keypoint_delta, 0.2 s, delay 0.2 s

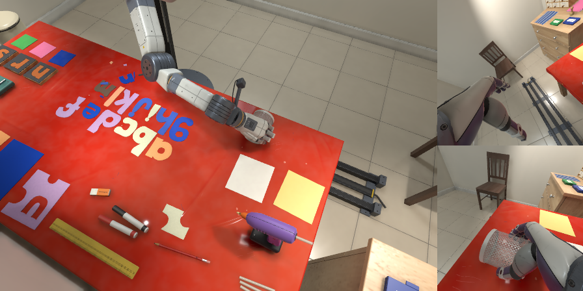R 151 724 496, 23 87 44, 88 0 -47, 73, tips 16 2 124, 21 90 126, 4 90 125, -12 89 122, -28 91 109. L 281 304 827, 0 100 0, -89 0 46, 96, tips 15 12 123, 21 -106 124, 4 -106 125, -13 -107 122, -28 -104 102. Base. Camera 767, 1 87 50, 100 -1 0

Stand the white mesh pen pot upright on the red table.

R507469515500515464473515478t500520500i500491501m500494500r500498500l501496501 L500500500
